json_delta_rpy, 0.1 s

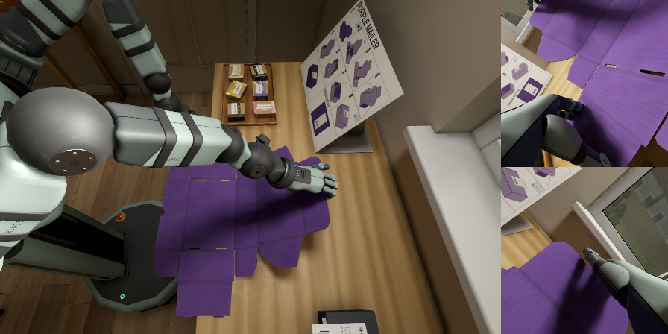R 667 -162 925, 23 -8 -97, 91 -32 24, 0, tips 54 81 67, 20 67 88, 4 71 93, -11 67 89. L 456 106 794, 0 0 -100, -90 43 0, 81, tips 13 11 103, 18 -89 104, 3 -88 105, -11 -90 102. Base. Camera 465 -352 1476, 13 46 -88, 96 -27 0

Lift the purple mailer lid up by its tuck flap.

{"right": {"position": {"x": -14.4, "y": 4.3, "z": 13.7}}, "left": {"middle": {"middle_x": 0.0, "middle_y": -1.0, "middle_z": 0.3}}}
